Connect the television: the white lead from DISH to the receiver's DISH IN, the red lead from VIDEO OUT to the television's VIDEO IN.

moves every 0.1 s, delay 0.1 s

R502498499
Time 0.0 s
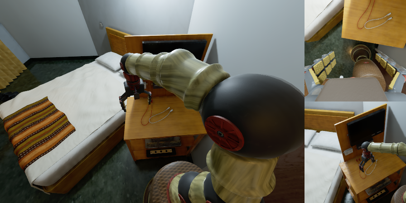C549 R476630355501600499596500529132e531530271

R501498499 B503501500
B511502500
B520503500
B523504500
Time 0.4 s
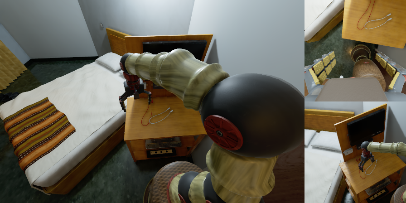C548 R476630356500600500596500529132e530530273

B520504500
B511502500
hold
R505495493
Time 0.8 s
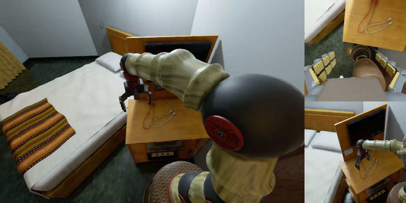C549 R477631354501600499596499529132e532530269

hold
hold
hold
hold
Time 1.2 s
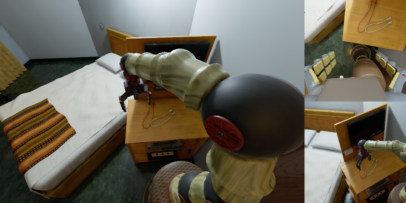C549 R476630355501600499596500529132e530530272

hold
hold
R506503502500501500460
R509509509500502500460
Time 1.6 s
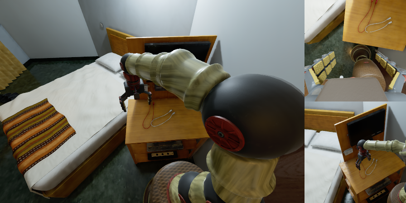C549 R476630355501600500596500529132e531530271

R514517516500504500460
R520523520501506499500
R526530524502509499500
R530533528502511499460
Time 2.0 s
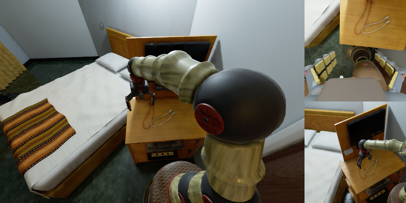C549 R484641364501600500598499519122e529532278

R532536531503513498460
R532538532503515498460
R532538531503516498460
R533538531504516498460
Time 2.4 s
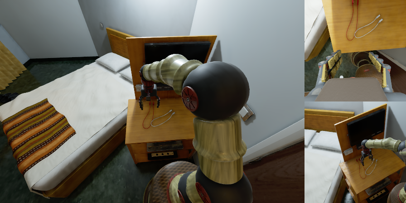C549 R498658378504600501600496497086e527537291

R533538532504517498460
R532538532504518499460
R532538532504518499462
R533538532505518498500
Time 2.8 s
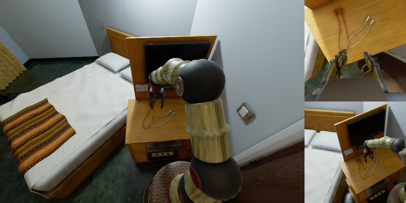C549 R509674390506600504597495474054e527542302

R533538532505518498500
R532538532505518499500
R532538532505518499500
R532539531505517499500
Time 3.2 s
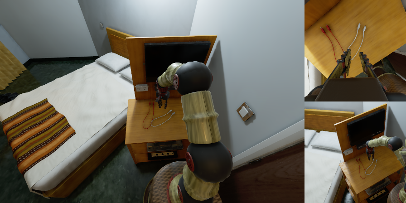C549 R525693406510599507584495446030e530556322

R529541529504515499500
R526544527504514500500
R522547522505513500500
R519548517504511499500
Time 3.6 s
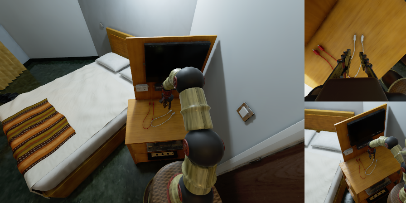C549 R536713417512599509570498429030e534570336

R513543511503508499500
R508536507503505500500
R504526503
R502517501
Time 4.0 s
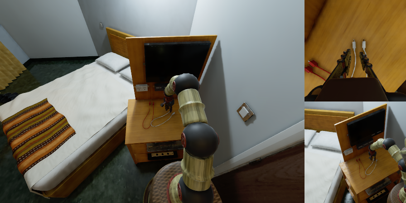C549 R540729421513599510564500423030e535580342

R500507500
hold
hold
hold
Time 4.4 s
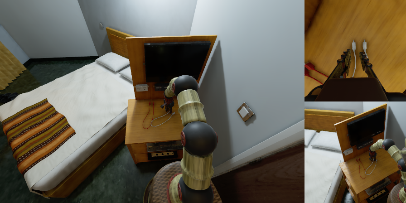C549 R540732421513599511564500423030e536584345

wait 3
R500497499
hold
R500497499
hold
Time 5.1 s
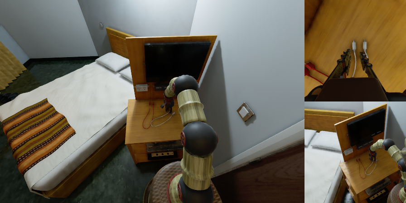C549 R540732421513599511564500423030e536584344

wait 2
R501500500
R501502501
R502503502
R502502502
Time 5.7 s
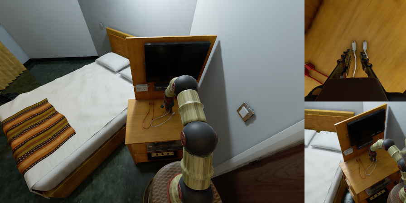C549 R541733422513599511564500423030e536585345

R502502501500500499500
R502503501
R501503501
R501502502
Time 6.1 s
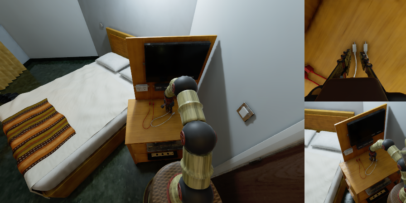C549 R542735423514598511564500423030e536586346

R502502502
R502502501500499500500
R502503501
R502502501
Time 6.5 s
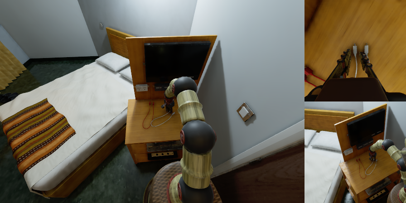C549 R542736424514598511565500424030e536588347

R502502500
R502501501
R502501501
R500498498
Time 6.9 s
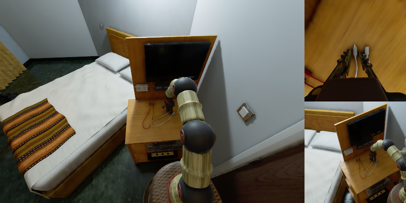C549 R543738425513598511565500424030e537590348

hold
hold
hold
hold
hold
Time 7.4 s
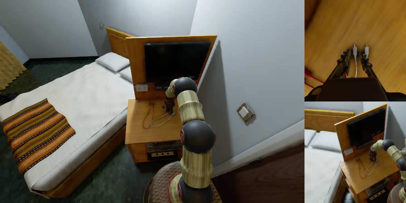C549 R543738425514598511565500424030e537589348

R500499499500500500470
R500500499
hold
hold
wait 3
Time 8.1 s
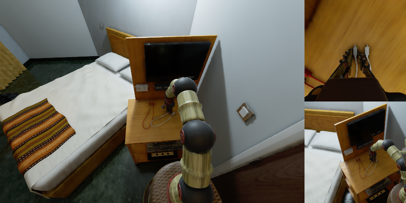C549 R543738425513598511565500424015e537590348

hold
R500497499
R500492499
R499484499
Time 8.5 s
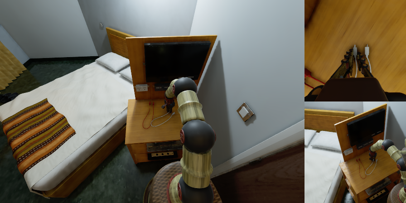C549 R543738425514598511565500424012e537589348

R497475499500499500500
R494469499500497499500
R483464500499492498500
R470461501499487498500
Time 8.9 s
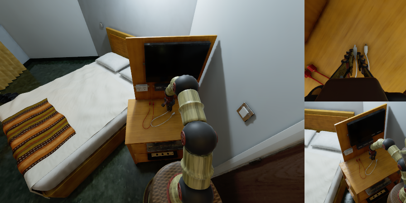C549 R541727425514598512568499426012e535581343

R458465502499484497500
R451471502498481496500
R448475502498479495500
R448475503498477495500
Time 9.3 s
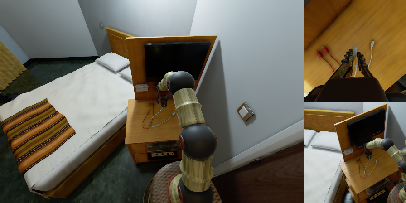C549 R525715426516598513582495443012e527575340

R449474502498477496500
R449474501498477496500
R449474503498478495500
R451476506498479495500
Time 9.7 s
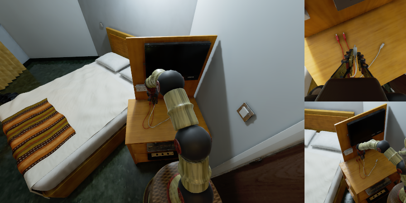C549 R503704427518597516596487475012e516572336

R455478517498482496500
R462482527498485497500
R475488533498489498500
R489494533499493499500
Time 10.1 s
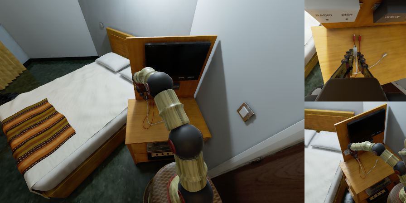C549 R483695435520596518598479503012e506576338

R497497526
R500497517
R501497508
hold
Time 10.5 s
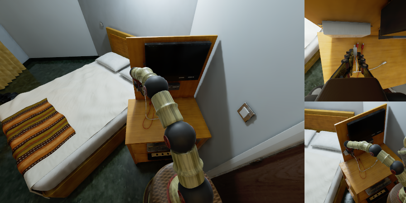C549 R479694446520596518597478509012e504585344

R501498499501499500500
hold
hold
hold
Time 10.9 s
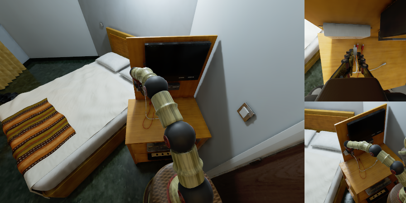C549 R479694447520596519597478510012e504585344

hold
hold
hold
R503498499
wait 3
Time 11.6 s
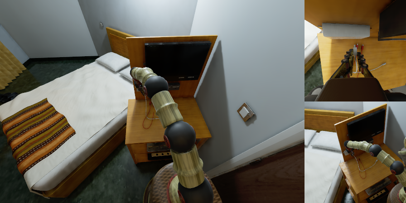C549 R480694447520596519597478510012e504584344

R501497500
R502497502
R502497503
R502497503500501500500
R502497503
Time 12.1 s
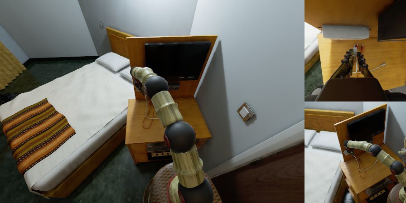C549 R480693448520596519597478510012e504586345

R502497503
R502497503
R503496503
R503498503
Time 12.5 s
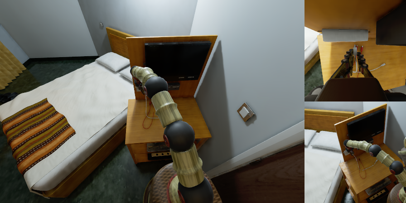C549 R480693450520596519597478509012e504587346

R502500504
R501501503
R501500503
R501499502
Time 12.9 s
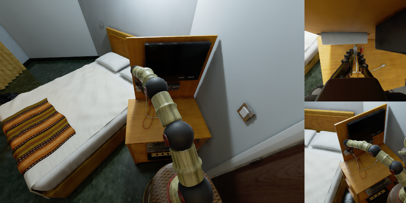C549 R480694452520596519597478509012e504589347

R502499502
R502498502
R501497504
R501497505
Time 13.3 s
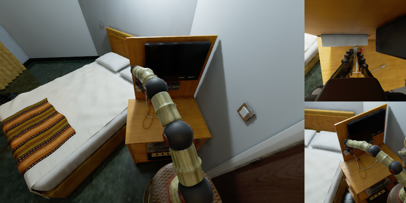C549 R480694453520596518597478509012e504590348

R501496507
R501496507
R501496508
R501495509
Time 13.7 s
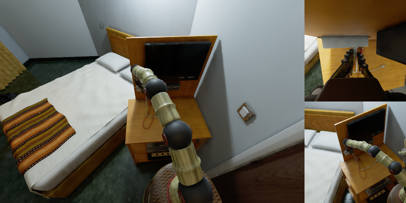C549 R480694455520596517597478509012e504592350

hold
R502496504
R502497501
R503497499
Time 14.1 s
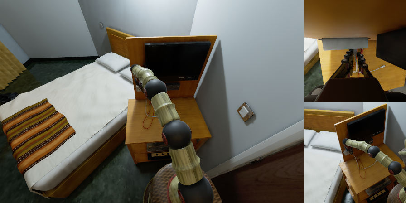C549 R480694456520596517597478509012e504593350

R503498498
hold
hold
hold
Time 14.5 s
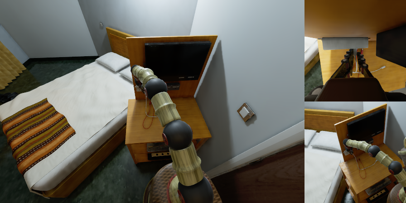C549 R480694455520596519597478509012e504591349

R503497498
hold
hold
hold
R502498498500500500500
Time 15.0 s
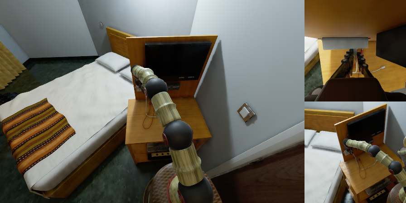C549 R480694454520596519597478510012e504591348

hold
hold
hold
R502498498500500500518
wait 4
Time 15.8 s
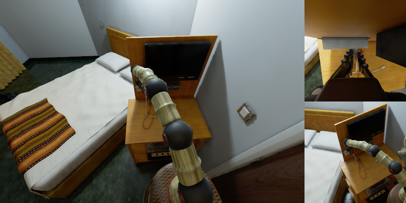C549 R480694454520596519597478510016e504591348

hold
hold
R501498499
hold
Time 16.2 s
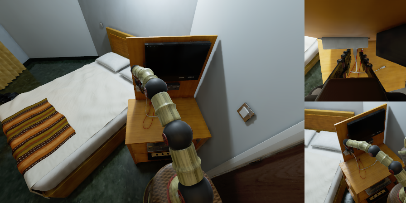C549 R480694454520596519597478510030e504591348

hold
R501492497500501500500
R500486494
R499479490
R498477484
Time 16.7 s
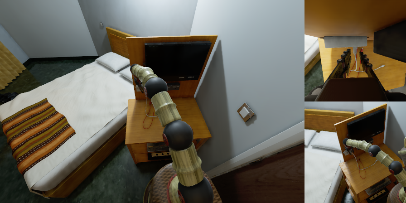C549 R480690453520596519597478509030e504589347

R500481474
R503489464500502500500
R511497458501507501500
R521503457501512503500
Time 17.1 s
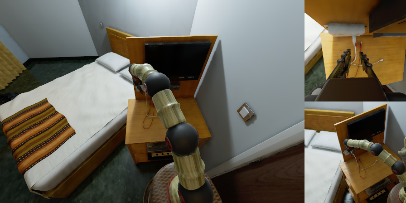C549 R480684441520596519597478506031e505577340

R536510464501517504500
R548515474501521505500
R555519482501524505500
R557520487502527505500
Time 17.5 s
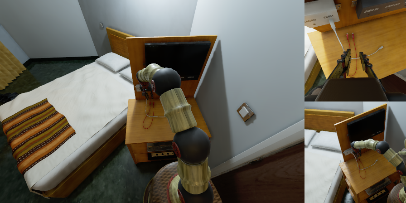C549 R499691427519597516596486474030e515566332

R556519489502528505500
R556519489502529505500
R557518489502529504500
R557520489502529503500
